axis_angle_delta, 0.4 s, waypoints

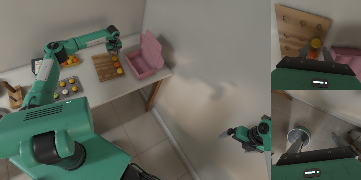R 448 -530 1122, 0 0 -100, 0 -100 0, 110. L 748 329 915, 1 0 -100, 82 -58 1, 51. Base. Camera 79 -161 1785, 48 19 -86, 50 -86 9

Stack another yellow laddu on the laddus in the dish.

right position: 0.0 0.0 0.0; rotation: -0.64 -0.77 0.02 0.1
left position: 0.1 0.2 -1.4; rotation: -0.40 -0.91 0.08 0.2
base: 0.0 0.0 0.0
